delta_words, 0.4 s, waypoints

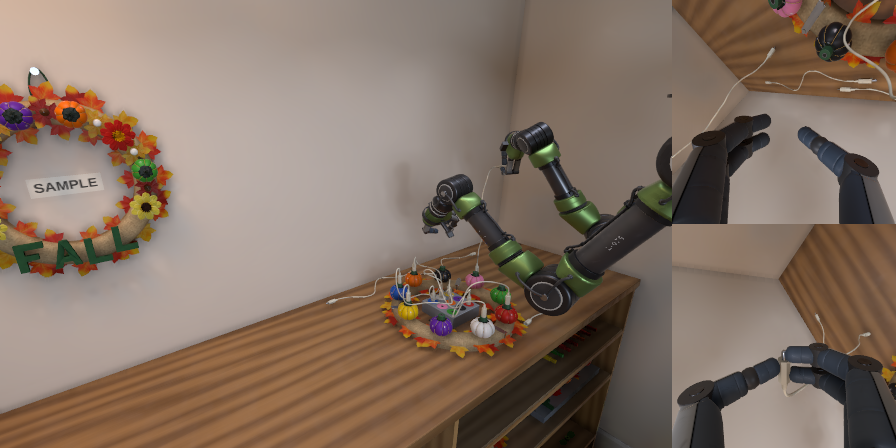R 598 219 1258, 7 74 66, 0 67 -75, 5, tips 0 -12 128, 12 10 129, -12 11 130. L 346 390 1118, 38 60 70, -88 47 7, 29, tips 0 24 145, 12 -23 147, -12 -23 147. Base. Camera 630, -1 31 95, 100 3 0

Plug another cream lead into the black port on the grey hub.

R right 109 up 61 near 13 tipaway 20 cw 14 tipleft 3 close 5t500508496i500494496m500492496 L right 10 up 2 away 44 tipaway 9 ccw 3 tipright 14t500500500i500500500m500500500 B500500500
